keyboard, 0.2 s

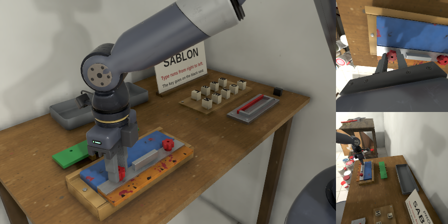R -106 382 462, 0 100 0, 34 0 94, 26. Base. Camera 455, 0 47 88, 100 1 0

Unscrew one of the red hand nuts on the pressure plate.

> q3 z10
